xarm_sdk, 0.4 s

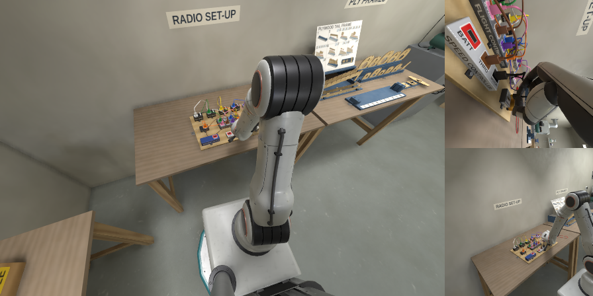R 608 -236 53, 14 -72 -68, 98 -1 21, 0, tips 23 54 155, 26 79 158, 9 64 89, -14 61 80, -31 60 72. Base. Camera 12 138 715, 57 -14 -81, -25 -97 0
arm.set_servo_cartesian([608.1, -236.3, 53.5, 163.1, 44.7, 77.4])
arm.set_gripper_position(0)
arm.move_thumb(23.4, 54.1, 154.6)
arm.move_index(26.3, 79.0, 157.8)
arm.move_middle(9.0, 64.5, 89.2)
arm.move_ring(-14.0, 61.2, 79.6)
arm.move_little(-31.4, 59.8, 71.9)
base.move(0.0, 0.0, 0.0)

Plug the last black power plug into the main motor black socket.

arm.set_servo_cartesian([607.5, -235.8, 45.8, 162.9, 44.5, 77.4])
arm.set_gripper_position(3)
arm.move_thumb(27.9, 77.6, 141.8)
arm.move_index(30.7, 55.8, 142.8)
arm.move_middle(9.0, 64.0, 89.4)
arm.move_ring(-14.4, 60.8, 79.9)
arm.move_little(-30.7, 59.3, 72.2)
